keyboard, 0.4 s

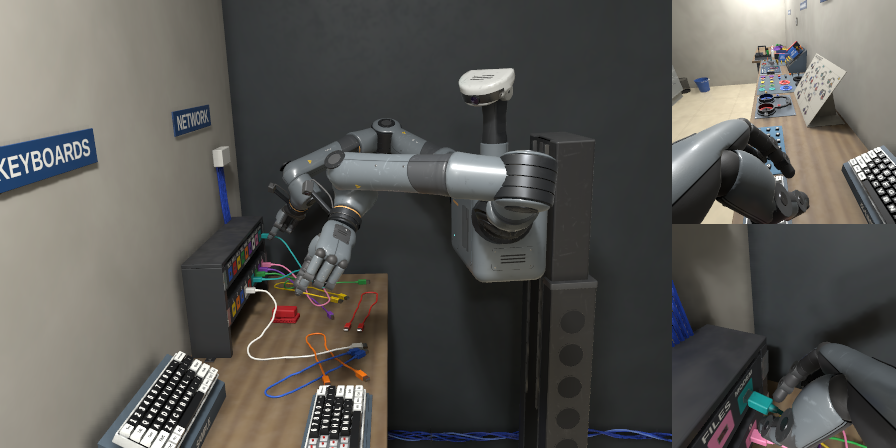R -211 475 1758, -54 84 5, 9 0 100, 10, tips 25 28 124, 25 64 125, 6 44 75, -13 40 67. L -79 383 1043, -54 84 -7, -12 0 99, 9, tips 25 -28 124, 25 -64 125, 6 -43 75, -13 -40 67. Base. Camera 674, -1 25 97, 100 5 0

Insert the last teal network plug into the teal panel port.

R> x4 thumb 0 5 0 index -1 -6 -1 L> x1
